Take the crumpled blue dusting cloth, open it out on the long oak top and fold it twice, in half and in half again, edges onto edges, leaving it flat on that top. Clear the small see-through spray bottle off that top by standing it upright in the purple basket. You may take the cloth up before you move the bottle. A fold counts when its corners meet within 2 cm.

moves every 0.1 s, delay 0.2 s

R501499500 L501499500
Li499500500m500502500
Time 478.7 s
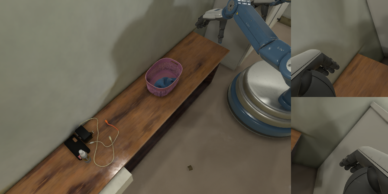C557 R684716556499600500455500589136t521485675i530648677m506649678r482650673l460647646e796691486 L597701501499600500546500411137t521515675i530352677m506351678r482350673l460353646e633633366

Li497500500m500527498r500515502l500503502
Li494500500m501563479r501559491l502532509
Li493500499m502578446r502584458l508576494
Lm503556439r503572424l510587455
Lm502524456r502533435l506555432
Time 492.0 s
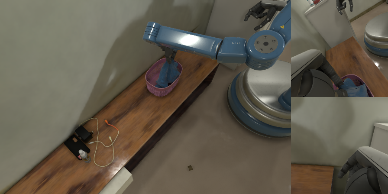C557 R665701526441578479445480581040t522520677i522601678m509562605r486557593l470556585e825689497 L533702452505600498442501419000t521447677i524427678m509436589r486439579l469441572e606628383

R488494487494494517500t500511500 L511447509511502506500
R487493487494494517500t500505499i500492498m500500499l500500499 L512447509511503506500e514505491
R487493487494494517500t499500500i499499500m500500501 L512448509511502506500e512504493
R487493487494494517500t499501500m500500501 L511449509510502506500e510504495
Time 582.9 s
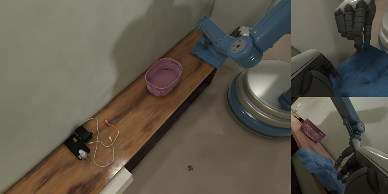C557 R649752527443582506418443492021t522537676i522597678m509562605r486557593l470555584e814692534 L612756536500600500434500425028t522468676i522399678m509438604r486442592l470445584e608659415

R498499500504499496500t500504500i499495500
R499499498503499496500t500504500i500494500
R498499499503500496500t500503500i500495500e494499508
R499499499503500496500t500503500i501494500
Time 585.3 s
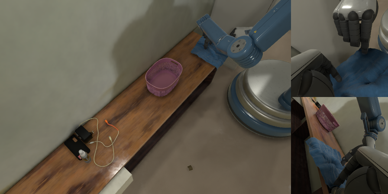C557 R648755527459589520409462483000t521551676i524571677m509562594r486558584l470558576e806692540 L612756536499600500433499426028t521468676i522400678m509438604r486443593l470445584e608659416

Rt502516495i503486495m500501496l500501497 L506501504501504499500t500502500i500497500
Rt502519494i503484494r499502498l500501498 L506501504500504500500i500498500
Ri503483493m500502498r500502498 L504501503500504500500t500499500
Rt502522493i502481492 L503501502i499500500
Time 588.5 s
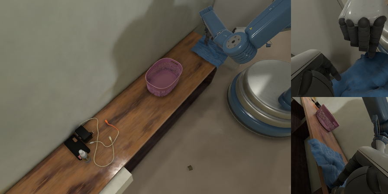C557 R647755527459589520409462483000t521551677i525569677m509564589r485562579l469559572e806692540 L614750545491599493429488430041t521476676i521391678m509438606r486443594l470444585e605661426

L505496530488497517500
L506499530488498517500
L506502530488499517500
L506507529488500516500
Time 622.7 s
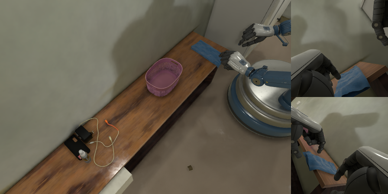C557 R670745527442581510419442494012t521543676i531590678m502562606r486558594l470555584e835686528 L631756492460573556549568446044t521478676i521389678m509438606r486443594l470444584e711656377

L491512509
L490509512
Rr499499500 L490505512t500498500i500501500
L491501511t500496500i500503500m500500499r500500499
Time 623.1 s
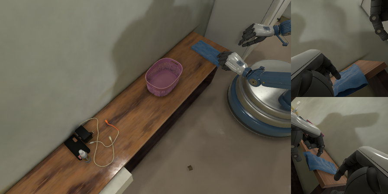C557 R670745527442581510419442494012t521543676i531590678m502562606r486558594l470555584e835686528 L628761496460573556549569446044t521478676i521389678m509438606r486443594l470444584e708661381

L494499507t500498500i500501500m500501500r499500500
L497497504t500498500i500501500
L500497501t500492499i500507499m500500498r500500498l500500499
Rr501500500 L501497499t500499500i500501500m500499500r501500500l500501501
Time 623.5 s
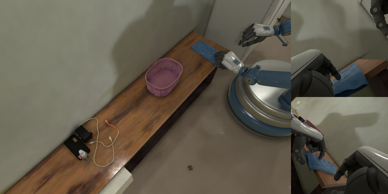C557 R670745527442581510419442494012t521543676i531590678m502562606r485557594l470555584e835686528 L625761500460573556549568446040t521476677i521391678m509439605r486443594l470444584e707663382

L502497498t500497500i500503500
L502496498t500498501i500503501r500500501
L502497498t500496500m500500501
L502497498t500495500i500504500
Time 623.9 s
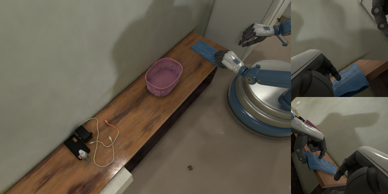C557 R670745527442581510419442494012t521543676i531590678m502562606r486557594l470555584e835686528 L625761499460573555549568446036t521472676i522394678m509438605r487443594l470445585e707662382

L502497498t500495500i500506500
L502497498i500506500
L502498498t500496500
L502498498t500496500i499506500
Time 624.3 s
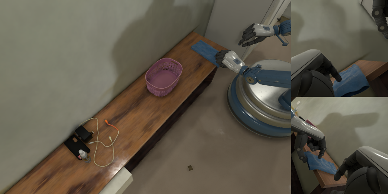C557 R670745527442581510419442494012t521543676i531590678m502562606r486557594l470555584e835686528 L626760499460573556549568446027t521466677i522400678m509438605r486443594l470445585e708662381

L502497498t500496500i499506500
L502497498t500496500i500506500
L502497498t500496500i500505500
L502497499t500495500i500505500
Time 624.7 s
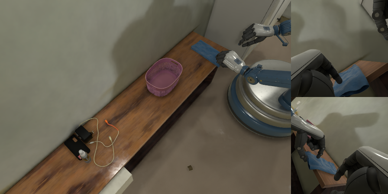C557 R670745527442581510419442494012t521543676i531590678m502562606r486557594l470555584e835686528 L627759498460573555549568446018t521461677i521407679m509438605r486443594l470445585e709661380

L502497499t500495500
Lt500496499i501506498m500500499r500500499l500499499
Lt500498500i500500499m500501500r499500500
Li500499500m500501500l501500500
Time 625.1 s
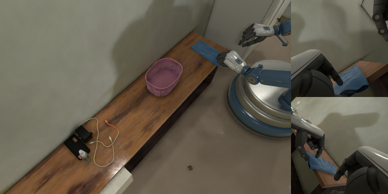C557 R670745527442581510419442494012t521543676i531590678m502562606r486557594l470555584e835686528 L627758497460573555549568446011t522456677i522412679m509438606r486443594l470445585e709660380

Lr500500501
hold
hold
hold
L500499500
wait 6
Rr499500500
hold
hold
hold
hold
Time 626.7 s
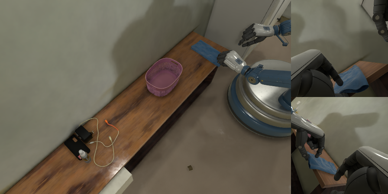C557 R670745527442581510419442494012t521543676i531590678m502562606r485557594l470555584e835686528 L627758497460573556549568446009t522455677i522412678m509439606r486443594l470445585e709660380

Rr501500500
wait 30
Rr499500500
hold
hold
hold
hold
Rr501500500
hold
hold
hold
hold
L500498500499500500500t500496500i500503500
L500497500498500499500t500494500i500505500
L500496501497500498500t500499500m500499500
L500495501497500497500i501505500
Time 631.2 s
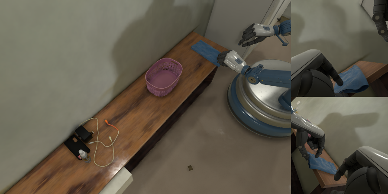C557 R670745527442581510419442494012t521543676i531590678m502562606r486557594l470555584e835686528 L627758497460574555549567445006t522454677i522415678m509439605r486443594l470445585e710660379

L499495502496500497500i501505500
L499496501496500497500i501505500
L499496501496500497500i501505500
L499496501497500497500i500505500
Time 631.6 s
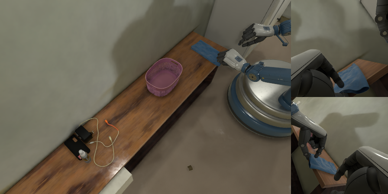C557 R670745527442581510419442494012t521543676i531590678m502562606r486557594l470555584e835686528 L627756497464579550552561441004t522455677i523421678m509438606r486443594l470445585e711658379

L499497501497500498500i500505500
L500498501498500498500i501506499
L501497501498500498500t500498500i501504499
L500496501t501488497i502509497m500500498r500500498l500500498
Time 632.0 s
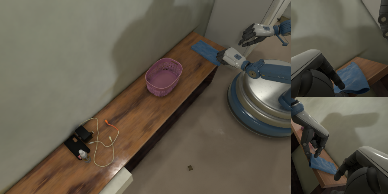C557 R670745527442581510419442494012t521543676i531590678m502562606r486557594l470555584e835686528 L627756498467582547555557439000t522454677i524428678m509438606r486443594l470445585e712657378

L500498500499500499500t502479494i503516493m500501495r500500496l500500496
Lt502474491i504523490r500500496l501500496
Lm500500495r500500496l501499496
Lm500500495r500500496l501499496
